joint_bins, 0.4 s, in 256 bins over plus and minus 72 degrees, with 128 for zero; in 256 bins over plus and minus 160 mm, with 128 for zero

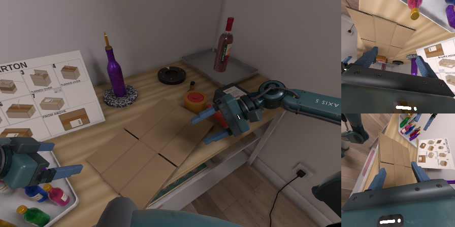R joints 45 75 -60 111 -46 53 -144, 393 -192 902, 6 86 -50, 42 43 80, 70. L joints 17 57 -18 137 62 -75 5, 395 183 911, 45 -44 -78, 73 68 4, 104. Torso joints 347. Base. Head -15 44. Camera 108 -21 1279, 70 -19 -69, -26 -97 0

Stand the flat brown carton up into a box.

117 114 119 101 139 124 101 161 118 104 100 121 94 146 118 241 128 128 128 128 128 128
